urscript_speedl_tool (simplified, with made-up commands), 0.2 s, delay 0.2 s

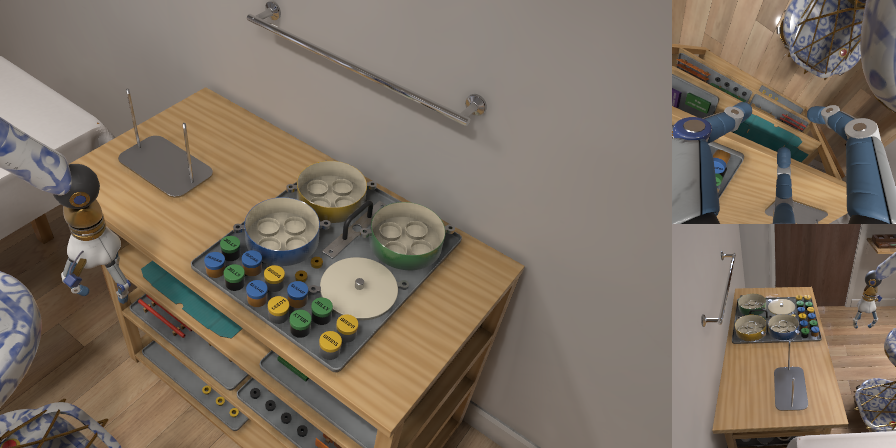R -388 999 795, 0 100 0, -80 0 61, 68, tips 0 -49 147, 33 19 147, -33 19 147. Base. Camera 1121, 4 71 70, 100 -5 0

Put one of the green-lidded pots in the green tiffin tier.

speedl(in_tool([-0.023, 0.037, 0.039, 0.00, 0.00, 0.00]), a=5)
rq_move(167)
set_thumb([0.000, -0.011, -0.005])
set_index([-0.027, -0.017, -0.010])
set_middle([0.027, -0.017, -0.010])
set_base([0.000, 0.000, 0.00])
